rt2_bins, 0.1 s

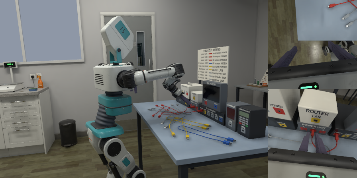R 643 -156 71, 68 -23 -69, -32 -95 0, 22. L 387 315 147, 10 -2 -99, -21 -98 0, 128. Base. Camera -503 -1241 444, 49 86 -15, 86 -50 -5

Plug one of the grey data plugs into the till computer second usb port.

0 123 135 133 128 128 146 206 128 128 128 128 128 128 0 128 128 128
